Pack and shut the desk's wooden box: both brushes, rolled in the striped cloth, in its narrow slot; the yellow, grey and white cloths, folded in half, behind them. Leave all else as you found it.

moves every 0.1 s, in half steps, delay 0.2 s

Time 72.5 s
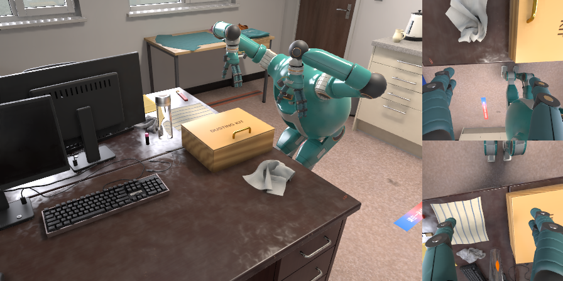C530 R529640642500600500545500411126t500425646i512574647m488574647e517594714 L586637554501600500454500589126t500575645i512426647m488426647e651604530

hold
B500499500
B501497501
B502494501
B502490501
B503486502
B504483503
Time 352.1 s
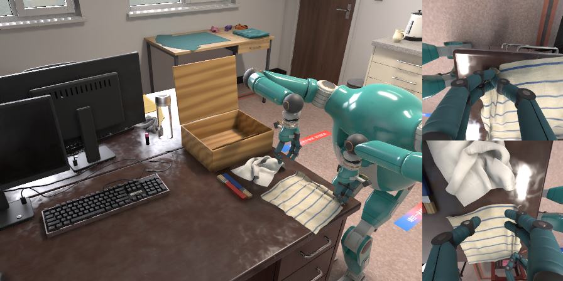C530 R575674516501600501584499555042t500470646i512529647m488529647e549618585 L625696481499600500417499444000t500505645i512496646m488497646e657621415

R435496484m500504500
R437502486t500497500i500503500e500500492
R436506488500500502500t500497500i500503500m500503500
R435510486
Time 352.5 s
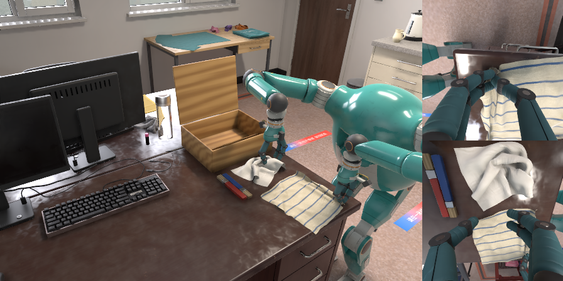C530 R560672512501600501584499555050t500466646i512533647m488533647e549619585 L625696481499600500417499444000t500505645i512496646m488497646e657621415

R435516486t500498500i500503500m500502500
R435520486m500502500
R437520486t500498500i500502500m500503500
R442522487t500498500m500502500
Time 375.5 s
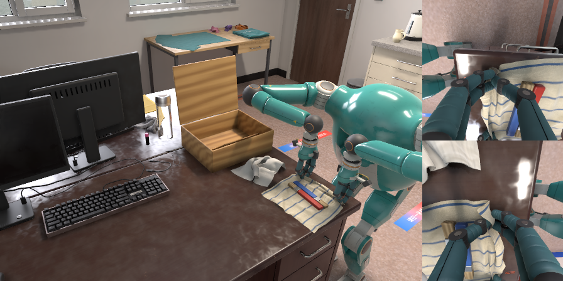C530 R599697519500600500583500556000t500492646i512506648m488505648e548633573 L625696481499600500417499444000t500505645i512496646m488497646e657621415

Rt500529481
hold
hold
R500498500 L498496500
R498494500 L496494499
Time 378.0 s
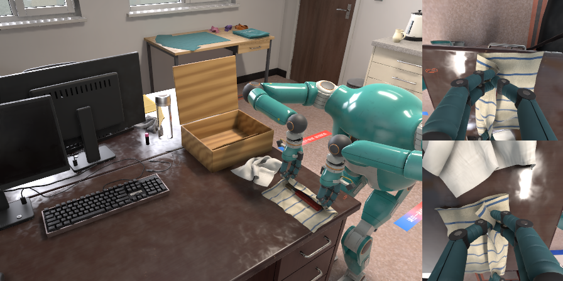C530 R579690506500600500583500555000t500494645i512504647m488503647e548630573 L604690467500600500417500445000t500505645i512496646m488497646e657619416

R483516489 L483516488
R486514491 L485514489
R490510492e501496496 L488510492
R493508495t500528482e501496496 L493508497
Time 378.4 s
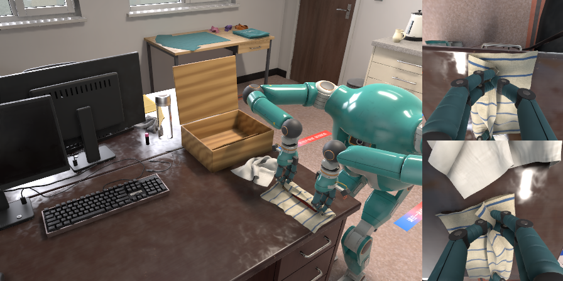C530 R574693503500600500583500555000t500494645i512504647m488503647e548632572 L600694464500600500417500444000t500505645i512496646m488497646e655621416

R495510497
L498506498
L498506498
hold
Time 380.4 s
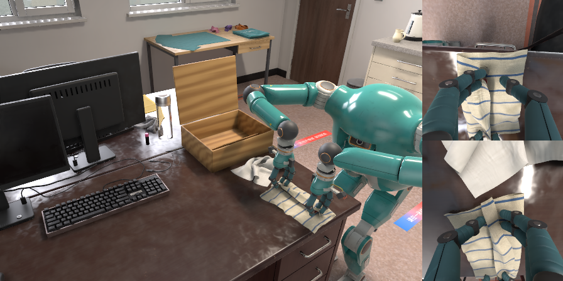C530 R571693500500600500583500555025t500479645i512520646m488522646e549632571 L596694462500600500417500445027t500521646i512480647m488474646e654622417

hold
R497498497 L497498497
R492496494 L493498495
R490494490 L490496492
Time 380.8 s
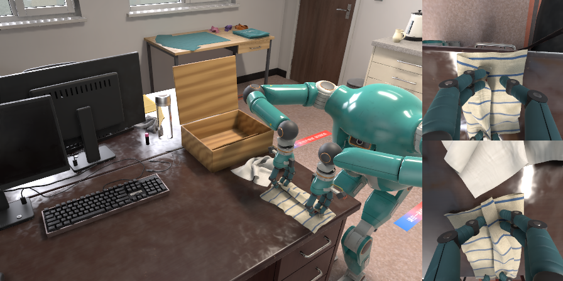C530 R570693500500600500583500555024t500479645i512520646m488520646e549632571 L596694462500600500417500445024t500521646i512480647m488480646e654622417

R487492487 L488494491
R483492481 L485492489
R483492479 L485492487
R484492477 L484494485
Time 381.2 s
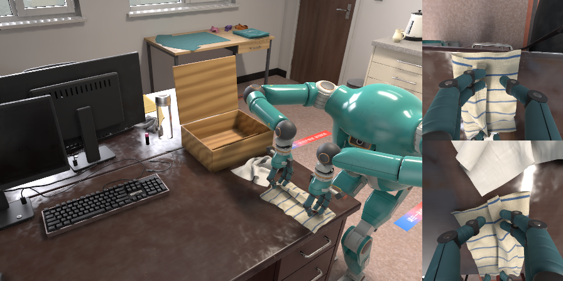C530 R568692498500600500583500555024t500479645i512520646m488520646e549631570 L594693460500600500417500444024t500521646i512480647m488480646e654622417

R484494477 L484494485
R484496475 L485496487
R484496475 L485496487
R486498476 L487496487
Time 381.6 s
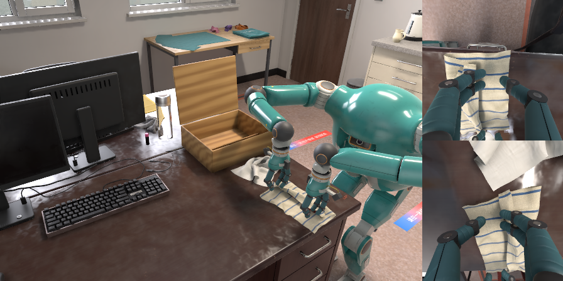C530 R564690493500600500583500555024t500479645i512520646m488520646e550631566 L590691457500600500417500444024t500521646i512480647m488480646e653622417

R489500480 L489496486
R493500485 L491498490
R495500489 L495500495
L497500497
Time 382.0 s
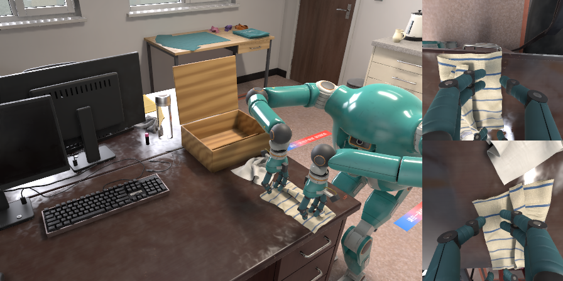C530 R561690488500600500583500555024t500479645i512520646m488520646e551631561 L587690454500600500417500444024t500521646i512480647m488480646e652622418

hold
hold
hold
R498502498502500500500 L500502500
R498506498 L500506500500500498500
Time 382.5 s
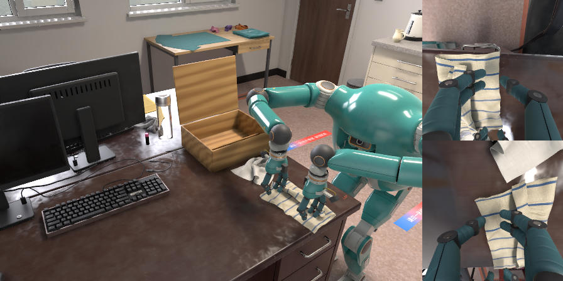C530 R561690487500600500583500555024t500479645i512520646m488520646e551632560 L587690453500600500417500445024t500521646i512480647m488480646e652622418

R497510497502500498500m500499500 L498512500502500498500
R495516495503500495500 L498514500503500495500
R495518495503500495500 L498516500503500495500
R495516495503500495500 L496516499503500495500t500499500i500501500
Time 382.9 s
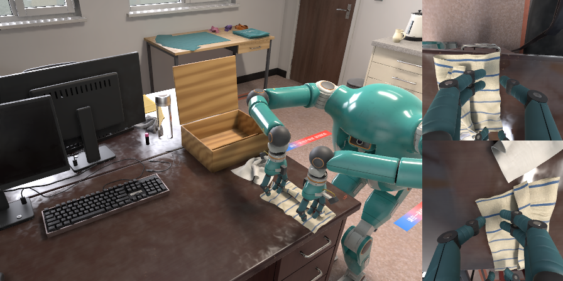C530 R560691486502600501583498555024t500479645i512520646m488520646e551632559 L587692453501600501417501444024t500521646i512480647m488480646e651623418

R495514495503500495500t500504499i500497500m500498500 L496516499503500495500m500501500
R497514497503500495500t500501500i500501500m500501500 L498516500503500495500
R497512497t500504499i500497499m500497499 L498512500
R497508497t500499500i500500501m500501500 L498508500502500498500
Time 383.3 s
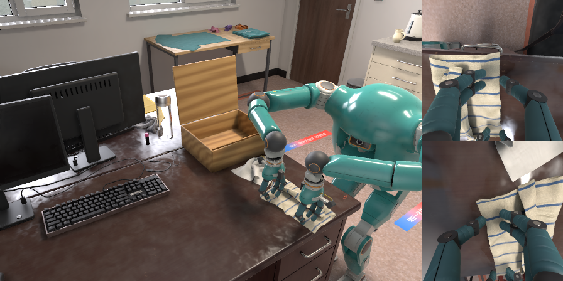C530 R559695485506600504583493555021t500481645i512519646m488519646e552635557 L586695453505600503417506444023t500520646i512481647m488480646e649625419

R498504498500500500500
Rt500498501i500501501m500501501 L500502500
hold
hold
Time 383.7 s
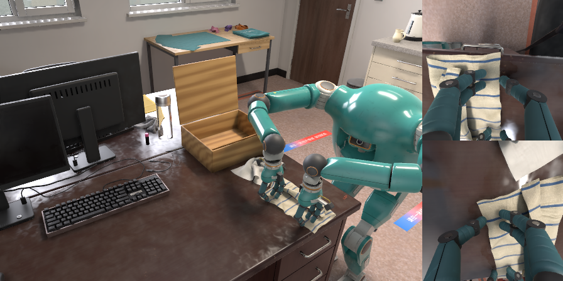C530 R559696485506600504583492555021t500481645i512519647m488519646e552636556 L586697453507600504417508445022t500520646i512481647m488481646e648627419

R500502500
R500504500 L500502500
R500506500 L500504500
R500506500 L500506500
R502508502 L500508500
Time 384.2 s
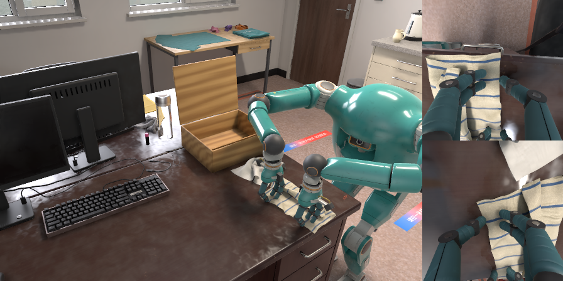C530 R559697485506600504583492555022t500480646i512519647m488519647e552636556 L586697453506600504417508445022t500520646i512481647m488481646e648627419

L502508500
Rt500499500 Lt500501500
hold
hold
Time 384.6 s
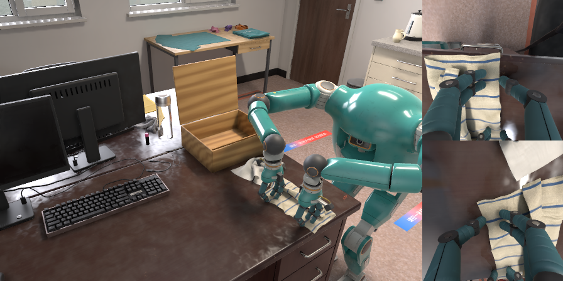C530 R559697485506600504583493555022t500480645i512519647m488519647e552636556 L586698453506600504417507445022t500519645i512481647m488481646e649627419

Lt500501501
hold
L502508500t500502501
hold
Rt500499501 Lt500502501
hold
Rt500503501i500494500m500495500 Lt500498501i500504500m500503500
Rt500504501m500494500 Lt500496501i500505500m500504501
Rt500505500i500494499 Li500505500m500504500
Rt500506500i500493500m500494500 L502508502t500495500i500505500m500505500
Rt500506500i500494500m500494500 Lt500494500i500505500m500506500
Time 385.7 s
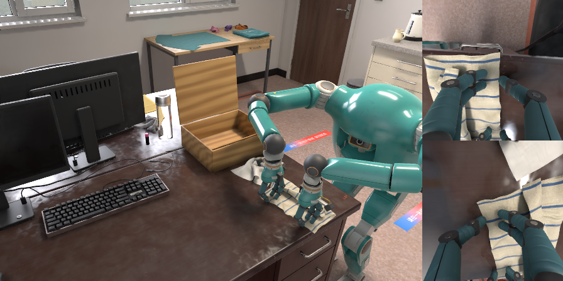C530 R559697485506600504583493555018t500481646i512516647m488516647e552636556 L586698453505600503417506444019t500519646i512484647m488483647e649627419

Rt500505500i500494500m500494500 L504506501t500494500i500505500
Rt500506500i500494500m500494500 Lt500495500i500506500m500505500
Rt500506500i500494500m500494500 Lt500494500i500506500m500506500
Rt500505500i500494500m500494500 Lt500494500i500506500m500506500
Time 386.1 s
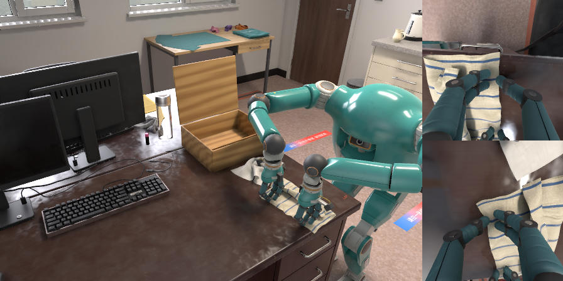C530 R559697485506600504583493555005t500487646i512509647m488510647e552636556 L586697453505600504417507444008t500513646i512489647m488488647e649627419

Rt500506499i500494499m500493499 L502508500t500495500i500506500m500506500
Rt500506500 Lt500495500i500506500m500506500
Lt500495500m500505500
Rt500512494i500489495m500489495 L502508502t500494498i500505498m500505498
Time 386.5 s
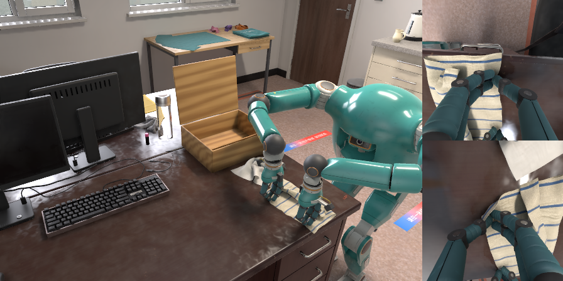C530 R559697485506600504583493555000t500491646i512504648m488504648e552636556 L586698453506600504417507444000t500507646i512496647m488495647e649627419

Rt500522487i500481490m500480490 Lt500483491i500514493m500514493
R500508502t500530480i500474485m500473485 Lt500474483i500521487m500521487
Ri500477486 L500506500t500472481i500523486m500523486
Rt500524484m500480488 Li500521487m500521487
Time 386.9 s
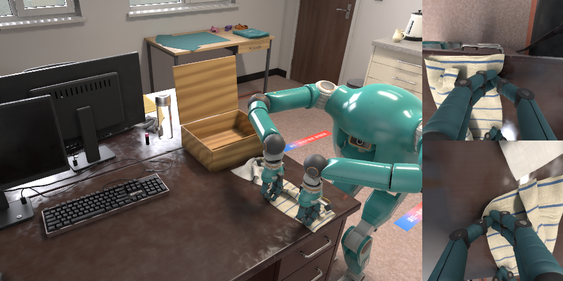C530 R559697485506600504583493555000t500496645i512501647m488502647e552636556 L586698453506600504417507445000t500504646i512500647m488498647e649627419

R498506500t500523484 Lm500520488
Ri500481488 L500506500
hold
R498508500 L500506498t500478485i500518489
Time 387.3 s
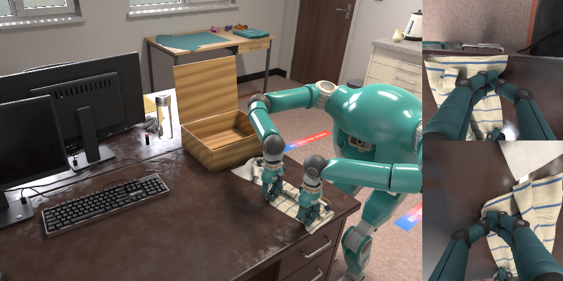C530 R559697485506600504583492555000t500498644i512498645m488498645e552637556 L586698454506600504417507445000t500500643i512503645m488502645e648627419

hold
L500508498
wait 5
R498504500 L500504498500500502500
R500500500500500502500 L502498500498500502500
R500492502497500505500 L502492500497500505500
R503484503495500507500 L502484502495500507500
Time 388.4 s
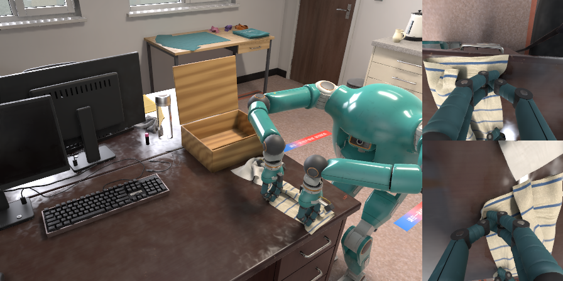C530 R559697485506600504583493555000t500499643i512498645m488498645e552637556 L586698454505600504417506445000t500499643i512504644m488503644e649627419

R505480505495500507500 L503478503495500507500
R505480503497500505500i500483490 L505478503497500505500
R505478503498500502500m500481488 L505480503
R507478505 L505480505t500506502i500492502m500493502
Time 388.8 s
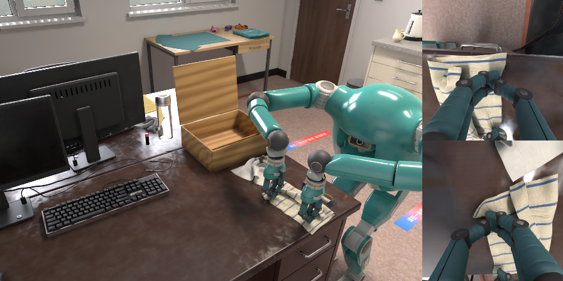C530 R560694486501600501583498555000t500500643i512495644m488497645e552635558 L586695454501600500417501444000t500499643i512504644m488503644e651625418

R510480506 L507480505
R510484506t500495503i500509502m500507501 L507484505t500505502i500494502m500494502
R507488505 L505490503t500497499i500502499m500502499
R505494503m500505501 L505494503t500497499m500502499
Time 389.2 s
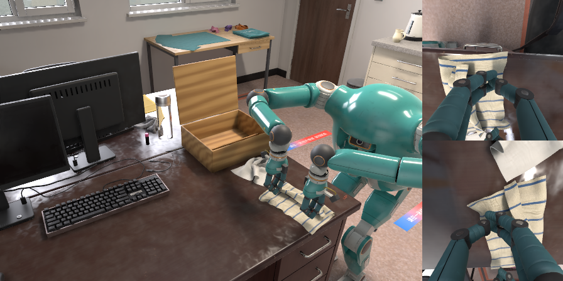C530 R561689487501600501583499555000t500500643i512495644m488497645e551632559 L588690455500600500417500444000t500500643i512499645m488500645e652623418

R502498502t500503499i500499499m500496498 L502496502t500502500i500498500m500498500
Rt500504498i500497499 Lt500506502i500495502m500495502
Rt500499500i500501500m500498499
R500500500t500495501i500504501m500501500 Lt500505501
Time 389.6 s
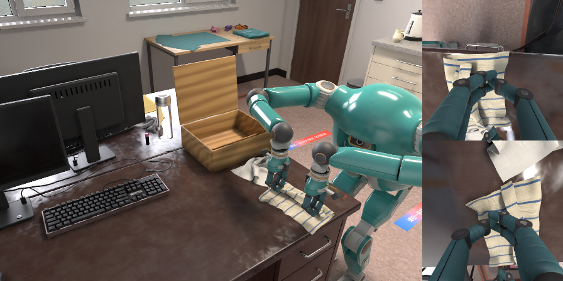C530 R562688487501600501583499555000t500500643i512500645m488502646e551632560 L589689455500600500417500444000t500500643i512500645m488500645e652622418

Rt500494502i500505502m500502501 Lt500505501
Rt500495501m500502500
Ri500504502m500501500 Li500496501m500496501
Lt500505501
R500500500500498500500t500495502i500505502m500502501 Lt500506501i500495502m500495502
R499500496t500492502i500509502m500505501 L498502500t500509502i500491503m500491503
R499502494500496500500t500486502i500514503m500510502 L496502499t500514502i500486503m500486503
R497502495t500485502i500516503m500512502 Lt500516503i500484503m500484503
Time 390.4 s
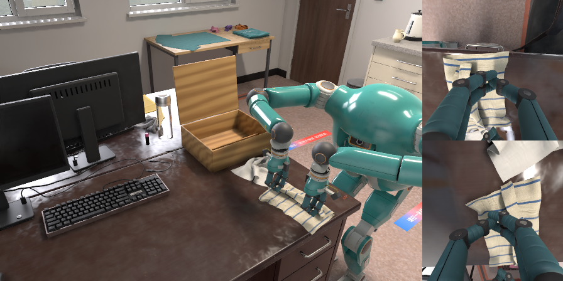C530 R562688487501600501583499556000t500499642i512500645m488503646e551632560 L589689455500600500417500444000t500501641i512500644m488500645e652622418

R497504495500496500500t500485502i500515502m500511501 L498502498t500514502i500486502m500486502
R499504494t500494501i500507501m500506500 L498504498t500506501i500494500m500494500
R499506494500496500500t500496501i500504500m500504500 L496504499t500503501i500496500m500496500
R497506497t500499501i500501500 L496504499i500499500m500499500
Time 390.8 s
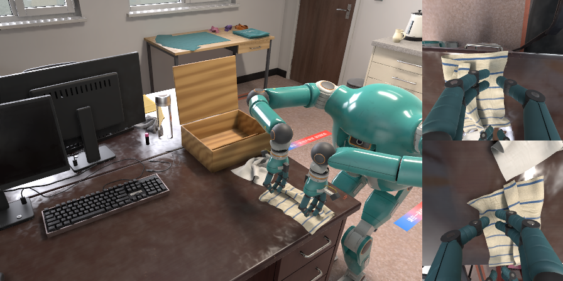C530 R562688486501600501582499558012t500484644i512514647m488513647e552632559 L588689455500600500417501444014t500516644i512485647m488485647e652622418

R497506497500496500500t500498501i500502500m500503500 L498506498t500501501i500498500m500498500
R497508497t500499500 L498508500i500499500m500499500
R498510498500496500500t500498500i500502499 L498508500t500501500i500498499m500498499
R498512498t500499500 L498510498t500501500
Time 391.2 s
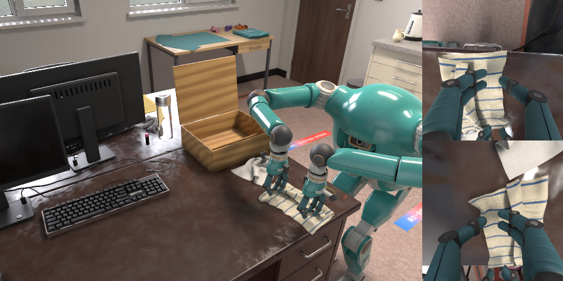C530 R561690485501600501580499560019t500481645i512518647m488517647e552633558 L587690455500600500417501444021t500520645i512482647m488482647e651623418

R498518498 L500518498i500499500m500499500
R500530498 L500530500
R500532498t500501500i500499500m500500499 L500532500
R500518500 L500518500t500499501i500501500m500501500
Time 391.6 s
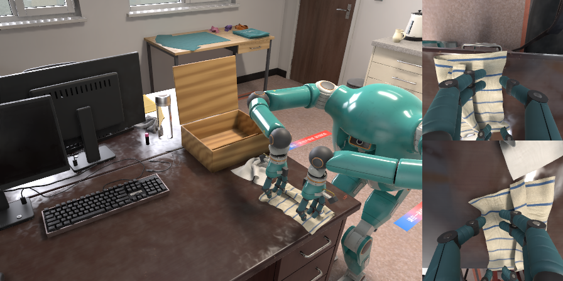C530 R561692485501600501579499562022t500480645i512519646m488519647e552634558 L587693454500600500417500444023t500520645i512481647m488481647e651624418

hold
Lt500499500
hold
hold
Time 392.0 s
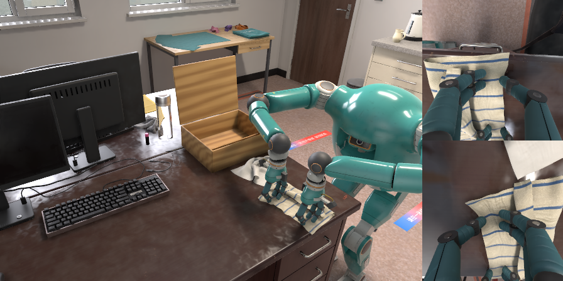C530 R561697485501600501579499562021t500480645i512518646m488518646e552637557 L587697455500600500417501444023t500520646i512481647m488481647e651627418

R500502500
R500504500 L500504500
R500506500 L500506500
R500508500500498500500 L500508500
R500508500t500500501 L500508500
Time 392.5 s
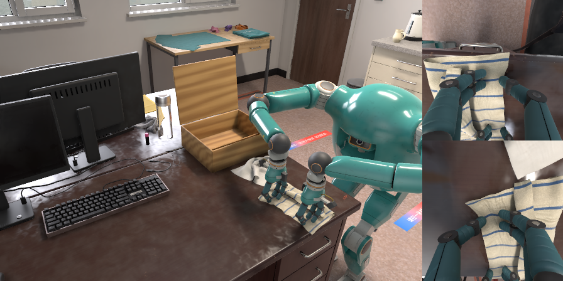C530 R561697485501600501579499562021t500481645i512518646m488518646e552637557 L587698455500600500417500444022t500519645i512481647m488481647e651627418

R500508500500500500500
hold
Rt500499501
hold
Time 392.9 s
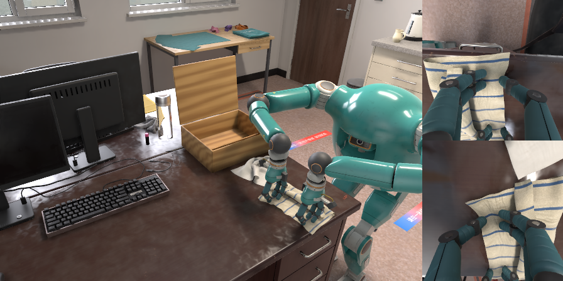C530 R561697484500600500579500562020t500481645i512518646m488518646e552637558 L587698455500600500417500444021t500519645i512482647m488481647e650627418

hold
Rt500498501i500501501
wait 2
Rt500505500i500495500m500496500 Lt500496500i500505500m500505500
R500508500
Rt500505500i500495500m500496500 Lt500496500i500505500m500505500
Rt500505500i500495500m500496500 Lt500496500i500505500m500505500
Rt500505500i500495500m500496500 L500508498t500496500i500504500m500505500
